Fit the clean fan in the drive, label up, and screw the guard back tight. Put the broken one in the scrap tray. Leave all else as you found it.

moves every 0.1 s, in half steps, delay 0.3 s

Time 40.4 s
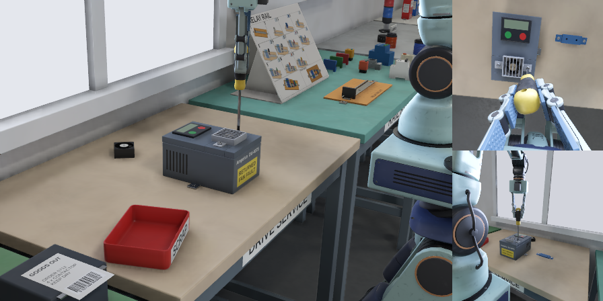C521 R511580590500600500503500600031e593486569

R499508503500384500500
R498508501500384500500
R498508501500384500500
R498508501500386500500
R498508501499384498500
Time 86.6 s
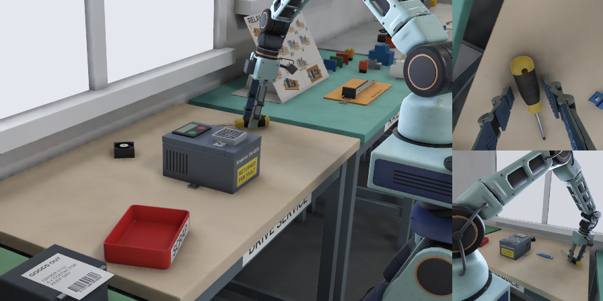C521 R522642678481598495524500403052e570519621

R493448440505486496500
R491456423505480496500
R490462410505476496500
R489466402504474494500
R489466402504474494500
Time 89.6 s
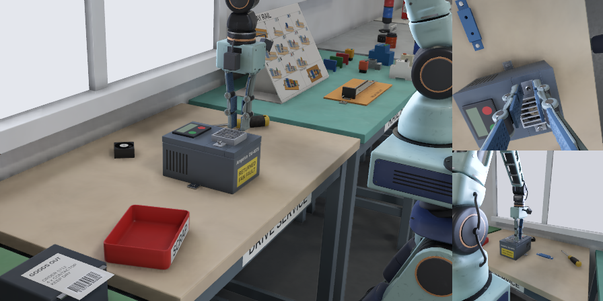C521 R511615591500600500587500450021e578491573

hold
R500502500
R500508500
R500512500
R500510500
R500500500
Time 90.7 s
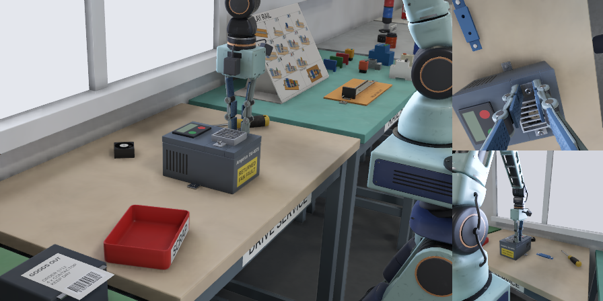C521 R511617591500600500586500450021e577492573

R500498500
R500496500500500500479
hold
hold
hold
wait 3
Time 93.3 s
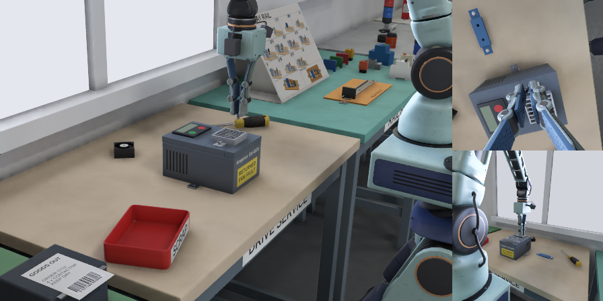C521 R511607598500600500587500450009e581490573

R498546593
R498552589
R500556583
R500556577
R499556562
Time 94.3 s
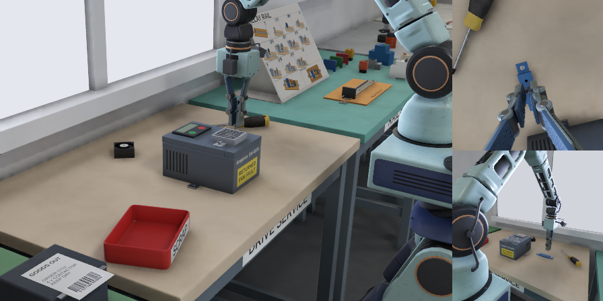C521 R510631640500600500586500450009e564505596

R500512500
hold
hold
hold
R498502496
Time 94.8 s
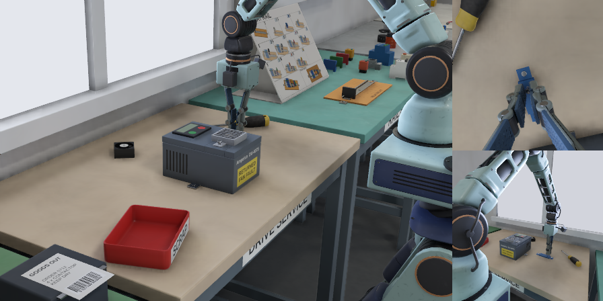C521 R511637640500600500587500450009e561509598

R495504494
R496508495
R497508499
R500508500
R500508500
R500510500
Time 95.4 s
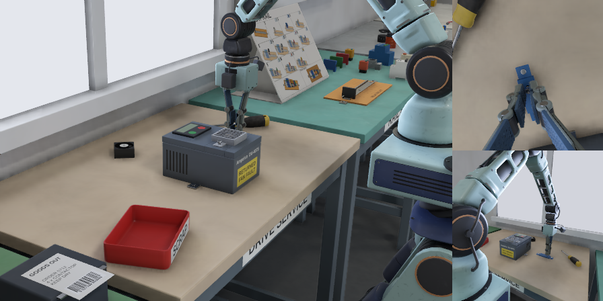C521 R510639639500600500587500450009e560509598

R500508500
R500504500
hold
hold
R502500499500500500511
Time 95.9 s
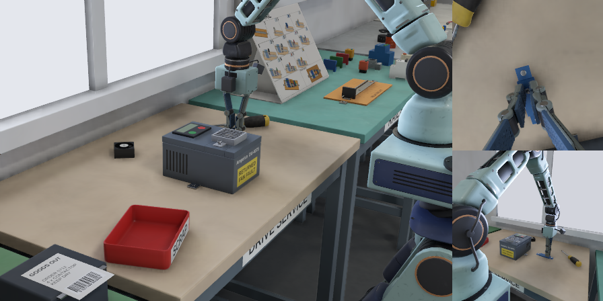C521 R510641639500600500587500450009e560510599

R504500500
hold
hold
hold
hold
hold
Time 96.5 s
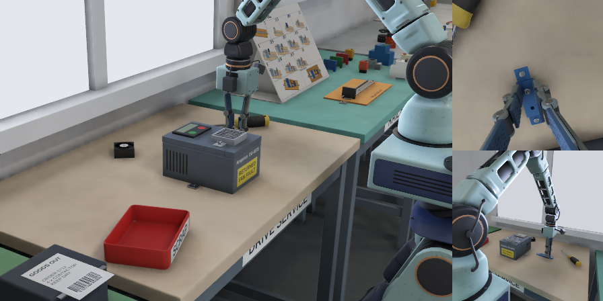C521 R510641639500600500587500450021e560510599

hold
R500492500
R499480498
R499462492
R497448484
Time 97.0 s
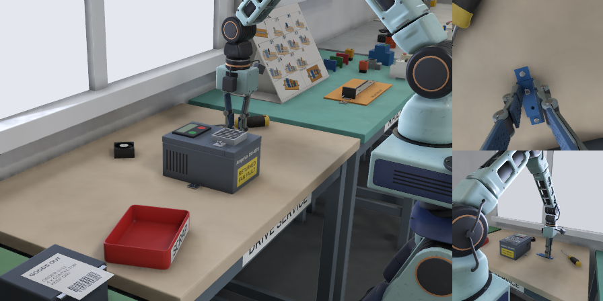C521 R510640639500600500587500450021e560510599

R494434468
R493428450
R490428434
R490430424
R489436417
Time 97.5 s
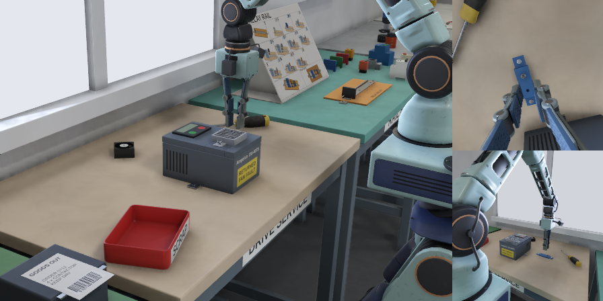C521 R509627634500600500586501450021e564504593

R487442414
R485454408
R485470404
R483484398
R482494396
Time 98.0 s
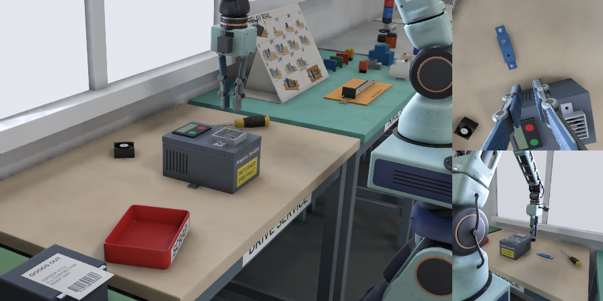C521 R506609612499600501586501450021e573494579

R484500396
R483502400
R485510414e492502486
R490520434
R494528463
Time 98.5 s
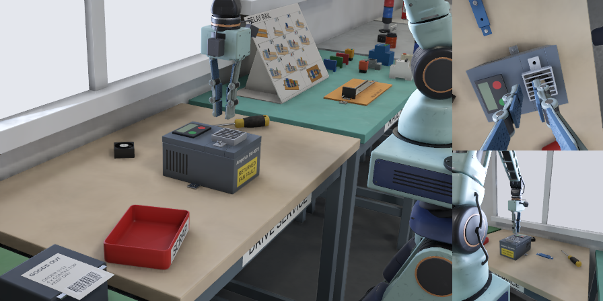C521 R501606584500600501587500450021e576491570

R496528482
R499518494
hold
R500500500
hold
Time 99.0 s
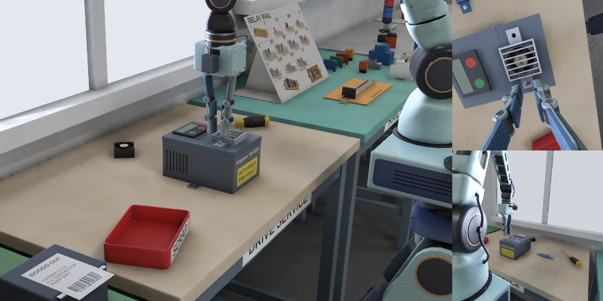C521 R499612571500600500586500450021e573493567

hold
R499504498
R499510498
R499516498
R497518499
R497516499
R500512500
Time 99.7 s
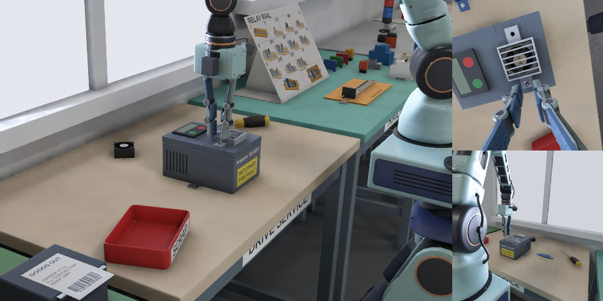C521 R499613571500600500586500450021e572493567

hold
R500502500
R500500500500500500479
hold
hold
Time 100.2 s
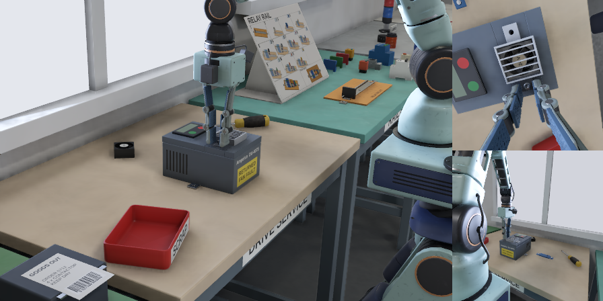C521 R499617571500600500587500450021e570494567

hold
hold
hold
hold
hold
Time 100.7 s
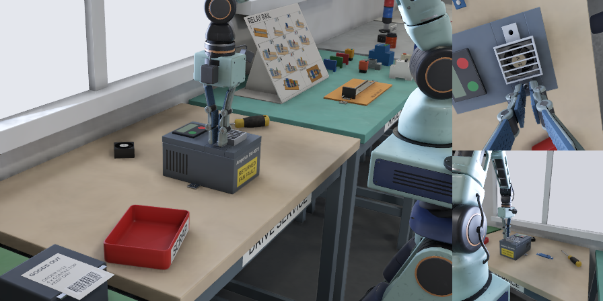C521 R499617571500600500587500450010e570494567

R498498501
R500494500
R500490500
R500488500
R500492500
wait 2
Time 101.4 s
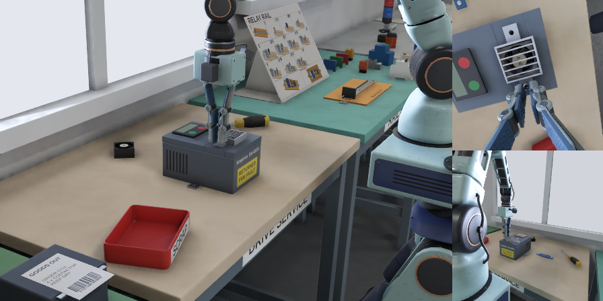C521 R499616571500600500586500450009e571494567

R499484503
R501470506
R504466523
R504470542
R506478567
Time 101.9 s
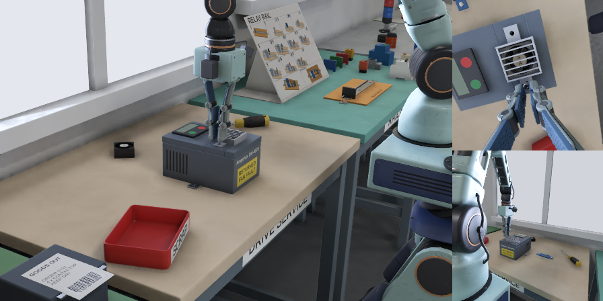C521 R499613571500600500587500450009e572493567

R508486586
R510494599
R509502603
R509510603
R508516600
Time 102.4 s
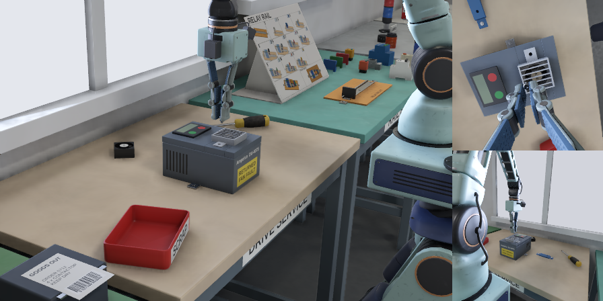C521 R500606585500600500587500450009e575492570

R509532593
R507548584
R506564576
R505572566
R504574549
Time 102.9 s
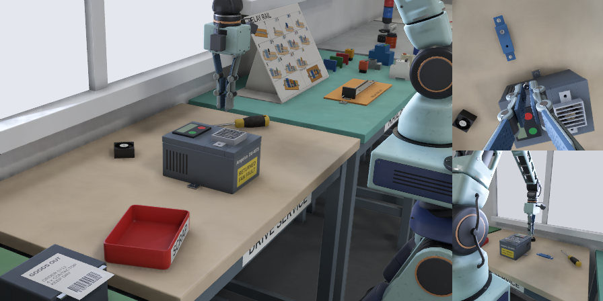C521 R503610612500600500587500450009e571495580

R502568534
R501558522
R500546509
R501534502
R500522500
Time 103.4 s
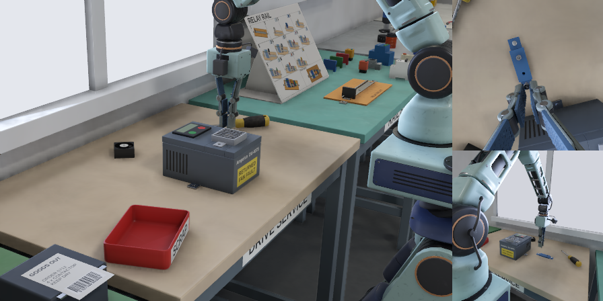C521 R505629628500600500586500450009e562504591

R502510499
hold
R499500498
hold
hold
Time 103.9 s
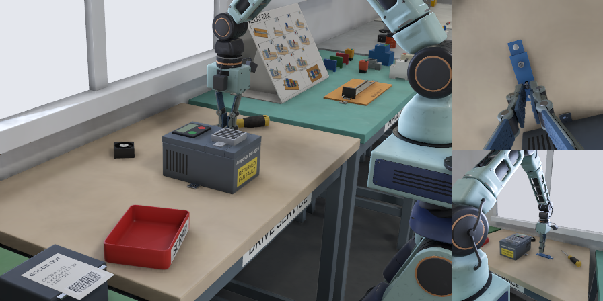C521 R505637630500600500587500450009e559508593

hold
R498500501
R498504501
R498508501
R498508501
R498508501
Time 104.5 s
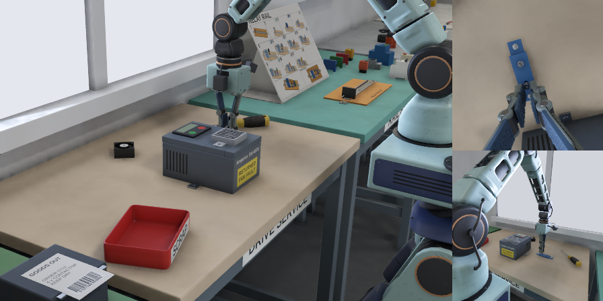C521 R504637630500600500587500450009e559508593

R500508500
R500508500
R500508500
R500506500
hold
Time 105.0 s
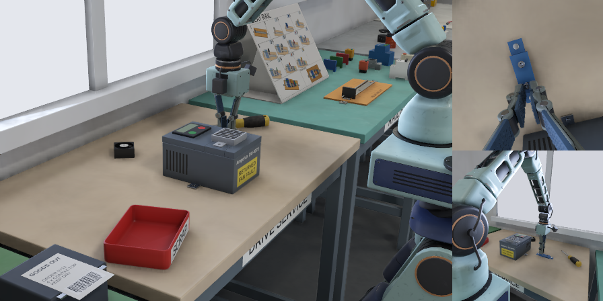C521 R504640630500600500587500450009e557509594

R500502500
hold
hold
R502500499500500500511
R503500501
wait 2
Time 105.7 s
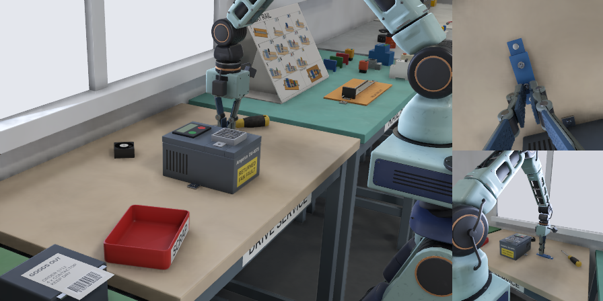C521 R504641630500600500587500450009e557510594

hold
hold
hold
hold
R500490500
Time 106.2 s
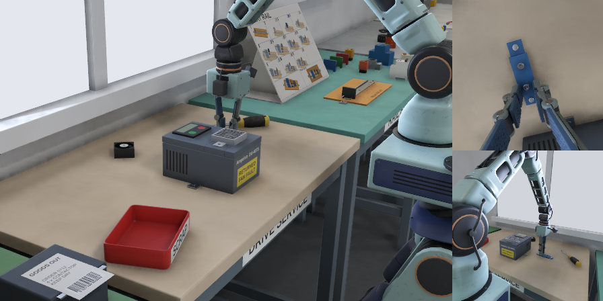C521 R504641630500600500587500450021e557510594

R501478497
R501460493500494500500
R502442486501488502540e535468486
R503422472502476505540
R506410460505464506540
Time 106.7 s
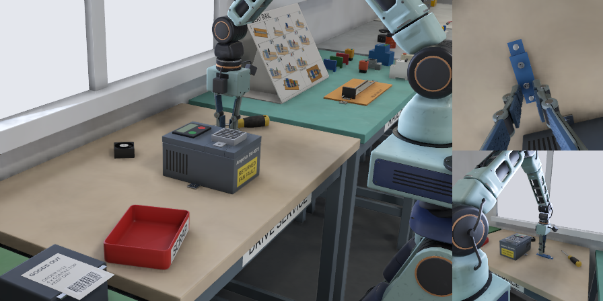C521 R505638630500600500587500450021e558508593

R507410447507452506540
R506418436510444507532
R508436431510440507500
R508454426511438506500
R507472424514434507500
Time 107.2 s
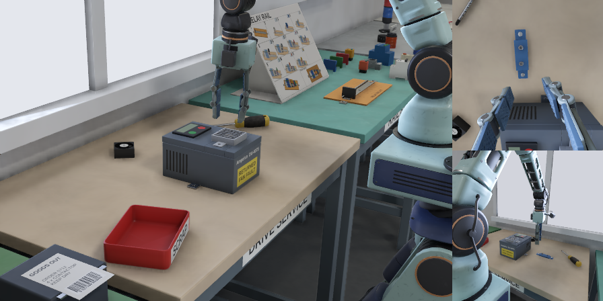C521 R505617621495600504597506476060e573496585

R507486422516432506500
R508494422518432505500
R507498424520432504500
R506502427521436502500
R505508434520444500500
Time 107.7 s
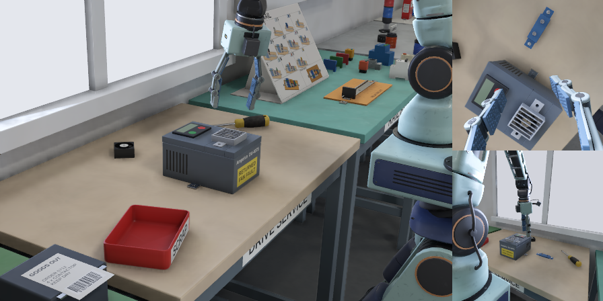C521 R508606600483598510592512537078e589487572

R499520450516456502500
R496528467510468502500
R492534486504482500500
R488536499
R490530502500498500500
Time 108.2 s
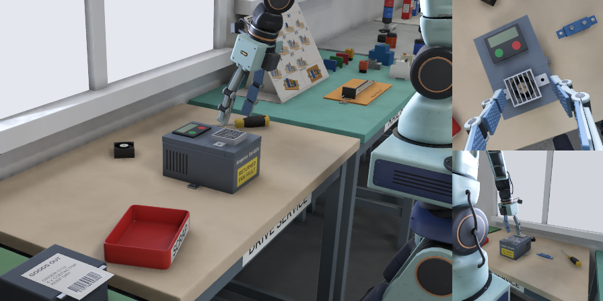C521 R509607582473595517557502582078e596485566

R495520502500500500475
R499510503
hold
hold
R500500500
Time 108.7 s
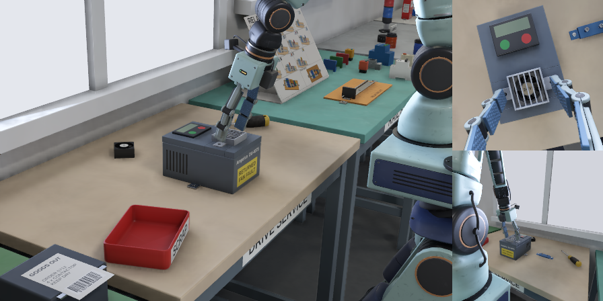C521 R507615580472595516550500587078e589487567

hold
hold
R500500500500500500490
hold
hold
hold
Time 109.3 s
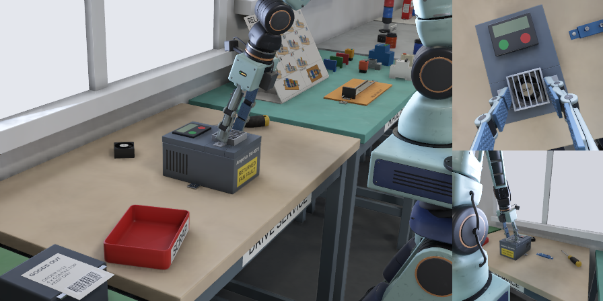C521 R507616580472595517550500586058e588487568

hold
R500492500
R499484498
R498474495
R494466487
R487464471
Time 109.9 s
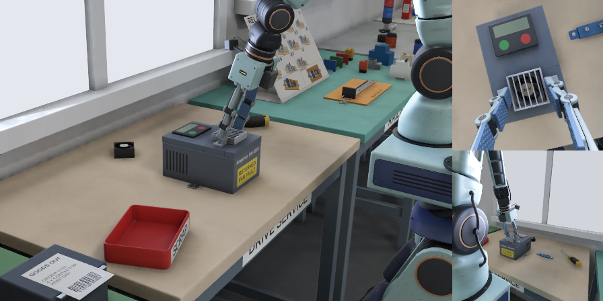C521 R507615580472595516550500586058e589487567

R480468452
R471480432
R465490417
R462500412
R465508413
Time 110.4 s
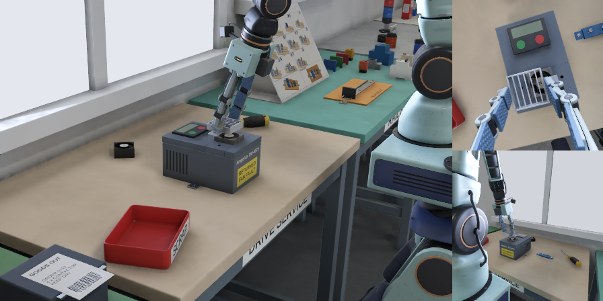C521 R503606572472595517550500586058e593486565

R470524424
R474542437
R480564456
R488580473
R494586483
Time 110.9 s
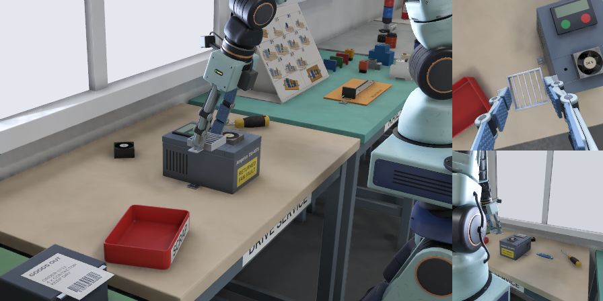C521 R494610550473595517551499586058e581489562

R497582488
R498572495e453528484
R499558498e463524486
R499542498e476518487
R499530498e483514488
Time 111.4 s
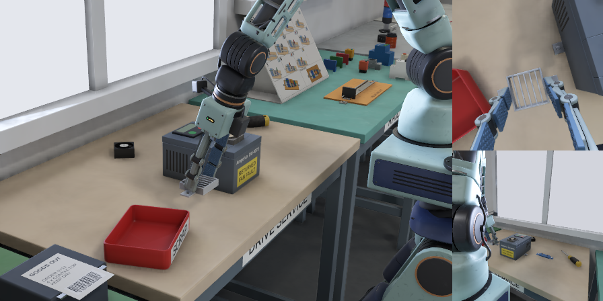C521 R491631543472595517550500586058e565497556

R500518500e490508492
R501512502e493504494
Re497502499
hold
hold
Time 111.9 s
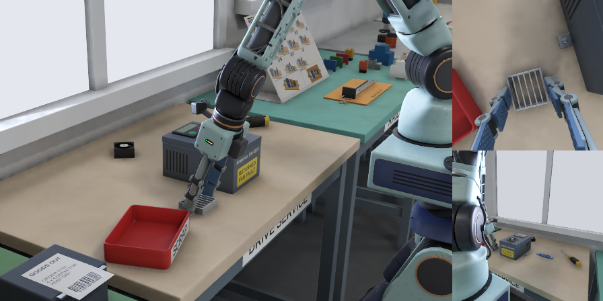C521 R491641543472595516550500586058e558502553

hold
R500500500500500500518
hold
hold
hold
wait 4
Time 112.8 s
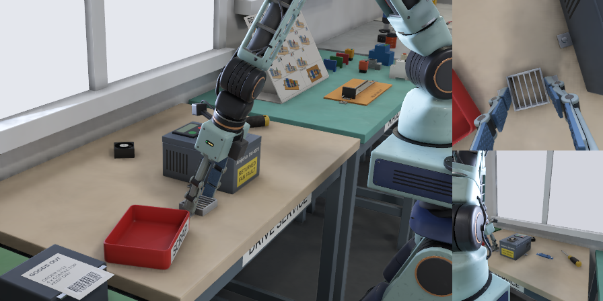C521 R491641543472595516550500586064e557503552

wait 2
R500484500
R500468500
R503450503
R504436505500500500494
R507422510
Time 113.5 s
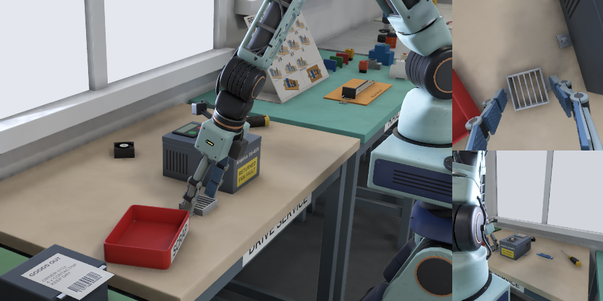C521 R491640543472595516550500586076e558502553

R509414516501500502500
R513416525
R519424533503500501500
R526442548503500501500
R533460560502500504500
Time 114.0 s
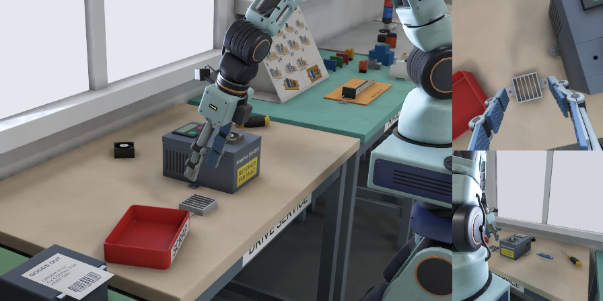C521 R493621545471594516550500586070e571494559

R543478575502500504500
R547492584504500505500
R542504582504500505500
R536510574503502503500
R523520560503502503500
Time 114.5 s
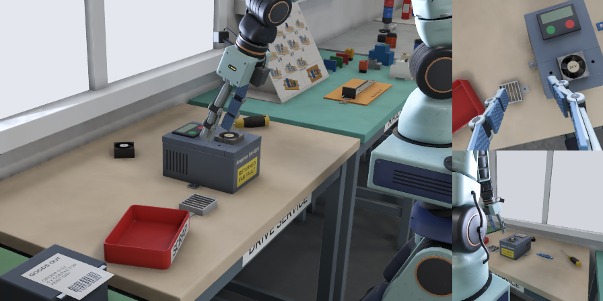C521 R501607560468593518550501587070e590486563

R511528543
R499532527
R491532515500500500500
R490526507
R493518503
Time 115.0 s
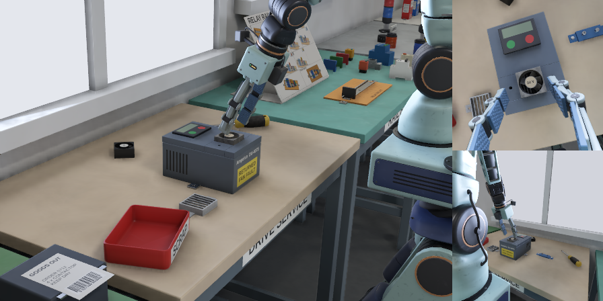C521 R509611578465591520550500587070e597485564

R496508502
hold
hold
R500500500500500500474
hold
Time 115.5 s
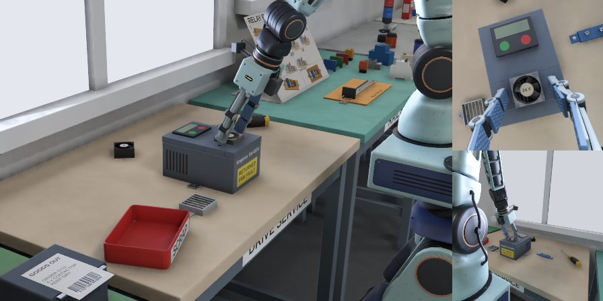C521 R507617580465591520550500587070e590487566

hold
hold
hold
hold
R500500500500500500491
hold
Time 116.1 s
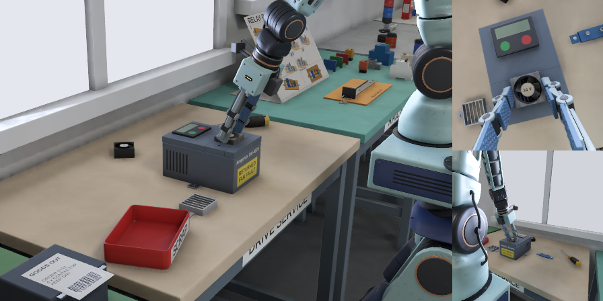C521 R507617580465591520550500587049e590487566

hold
hold
hold
R500492500
R500484500
R500470500
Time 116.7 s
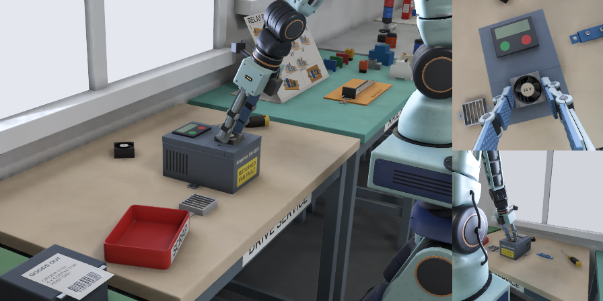C521 R507617580465591520550500587049e590487566

R498460495500498500500
R491454480499494498500
R481456463501488497500
R471468441501480497500
R461482423498472496500
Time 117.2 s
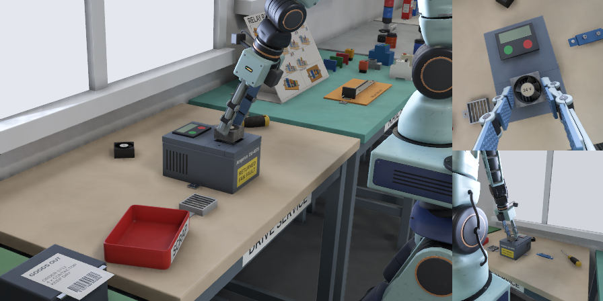C521 R507611580465591520550500587049e595485565

R455494411498468496500
R451504406498468496500
R450512404497468499500
R452518403497466499500
R453524405498466501500
